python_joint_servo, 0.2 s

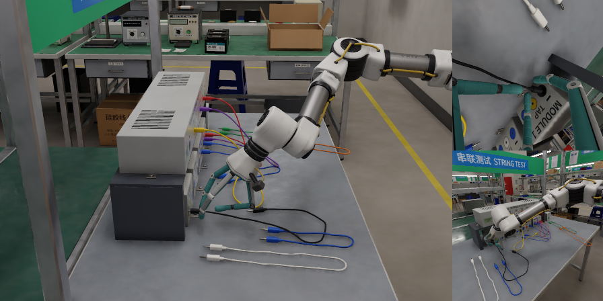R joints 108 8 -117 80 64 -59 86, 835 59 813, 58 -1 -82, 82 -1 58, 26, tips 0 -16 168, 20 7 200, -18 10 199. Torso joints 223. Base. Camera 736 1152 1460, 4 -92 -40, -100 -4 0
arm.servo_j([1.877, 0.136, -2.034, 1.391, 1.122, -1.023, 1.506])
arm.gripper.move(0.026)
arm.move_thumb(0.000, -0.016, 0.168)
arm.move_index(0.020, 0.007, 0.200)
arm.move_middle(-0.018, 0.010, 0.199)
torso.move(0.223)
base.move(0.000, 0.000, 0.000)

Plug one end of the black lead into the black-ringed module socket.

arm.servo_j([1.877, 0.135, -2.033, 1.391, 1.125, -1.024, 1.505])
arm.gripper.move(0.023)
arm.move_index(0.016, 0.009, 0.200)
arm.move_middle(-0.014, 0.008, 0.199)
